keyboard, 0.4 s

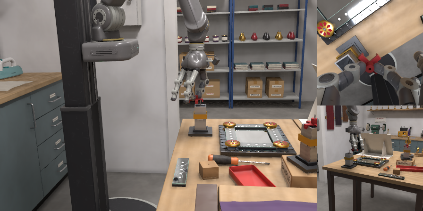R 138 298 1334, -4 100 -5, -70 -6 -71, 13, tips 0 -20 175, 30 95 176, 0 16 178, -30 99 175. Camera 485, -1 25 97, 100 4 0

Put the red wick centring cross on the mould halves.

> d14 r28 w50 e7 x13
